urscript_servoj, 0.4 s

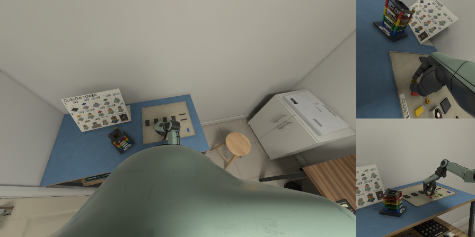R joints 9 -1 98 30 -74 -56, 523 41 54, 0 0 -100, 71 70 0, 2, tips 19 40 148, 21 71 150, 8 52 78, -13 50 70. Torso joints 826. Base. Camera 98 -14 941, 52 -11 -85, -20 -98 0
servoj([0.1545, -0.0200, 1.7040, 0.5210, -1.2972, -0.9751])
rq_move(250)
set_thumb([0.019, 0.040, 0.148])
set_index([0.021, 0.071, 0.150])
set_middle([0.008, 0.052, 0.078])
set_ring([-0.013, 0.050, 0.070])
set_torso([0.826])
set_base([0.000, 0.000, 0.0000])

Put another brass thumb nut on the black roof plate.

servoj([-0.0453, -0.0176, 1.8761, 0.4364, -1.3773, -0.7447])
rq_move(255)
set_thumb([0.021, 0.052, 0.145])
set_index([0.023, 0.060, 0.147])
set_middle([0.008, 0.053, 0.076])
set_ring([-0.013, 0.051, 0.068])
set_base([0.000, 0.000, -0.0003])
